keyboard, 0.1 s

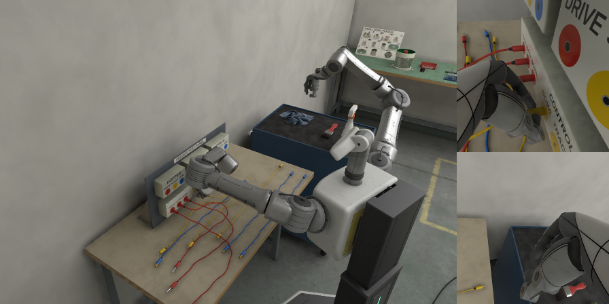R 417 709 1632, -16 99 -6, -33 0 94, 9, tips 17 32 122, 18 69 124, 6 47 80, -10 43 72. L -148 1091 1311, -42 80 43, 52 -18 84, 1, tips 18 -39 122, 19 -64 124, 7 -48 68, -12 -47 60. Base. Camera 1171, 0 54 84, 100 -1 0

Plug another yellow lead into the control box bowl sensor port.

R> x1 L> d5 r5 s3 e1 index 0 -1 0
